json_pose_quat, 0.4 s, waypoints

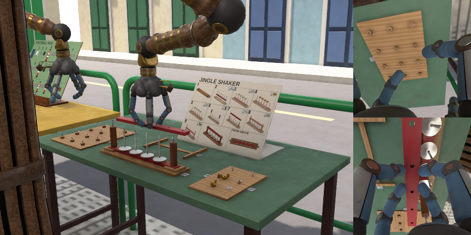R 465 -71 136, 1 0 -100, -70 71 0, 39, tips 0 -30 177, 29 1 177, 2 29 177, -29 -1 177. L 423 413 182, 0 0 -100, -57 82 0, 55, tips 0 38 168, 146 0 157, 0 -37 168, -146 0 157. Base. Camera -557 -1135 520, 72 65 -24, 67 -74 -2
{"right": {"position": [0.465, -0.071, 0.136], "rotation": [0.003, -0.378, 0.926, 0.000], "gripper": 0.039, "thumb": [0.000, -0.030, 0.177], "index": [0.029, 0.001, 0.177], "middle": [0.002, 0.029, 0.177], "ring": [-0.029, -0.001, 0.177]}, "left": {"position": [0.423, 0.413, 0.182], "rotation": [0.000, 0.298, -0.955, 0.001], "gripper": 0.055, "thumb": [0.000, 0.038, 0.168], "index": [0.146, 0.000, 0.157], "middle": [0.000, -0.037, 0.168], "ring": [-0.146, 0.000, 0.157]}, "base": [0.000, 0.000, 0.000]}

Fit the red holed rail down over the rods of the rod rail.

{"right": {"position": [0.421, -0.065, 0.166], "rotation": [0.000, -0.382, 0.924, 0.002], "gripper": 0.024, "thumb": [0.000, -0.023, 0.174], "index": [0.020, -0.008, 0.173], "middle": [-0.003, 0.021, 0.174], "ring": [-0.022, 0.003, 0.173]}, "left": {"position": [0.424, 0.413, 0.181], "gripper": 0.056, "index": [0.147, 0.000, 0.157]}}
